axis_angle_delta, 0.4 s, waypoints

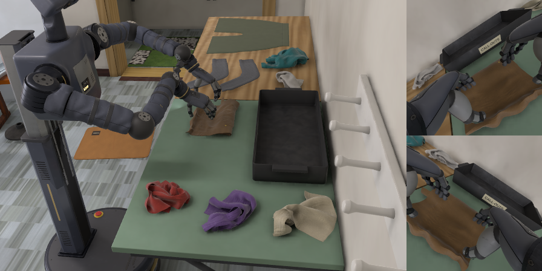R 497 205 82, 0 20 -98, 99 12 3, 69, tips 15 5 124, 21 89 125, 4 89 125, -12 89 122, -28 91 109. L 498 342 83, 1 -20 -98, -99 10 -3, 69, tips 15 -5 124, 21 -89 125, 4 -89 125, -12 -90 121, -27 -88 109. Base. Camera 801 -1345 1019, -16 82 -55, 99 15 -6

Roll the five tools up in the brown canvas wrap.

right position: 2.9 0.2 -0.1; rotation: 0.18 -0.01 -0.98 2.6; gripper: 7.8; thumb: 0.0 -0.5 0.0; index: 0.0 0.5 0.0; middle: 0.0 0.5 0.0; ring: 0.0 0.5 0.0; little: 0.0 0.4 -0.2
left position: 3.0 0.9 -0.1; rotation: 0.18 -0.04 0.98 2.2; gripper: 7.8; thumb: 0.0 0.5 0.0; index: 0.0 -0.6 0.0; middle: 0.0 -0.5 0.0; ring: 0.0 -0.5 0.0; little: -0.1 -0.7 -0.3
base: 0.0 0.0 0.0
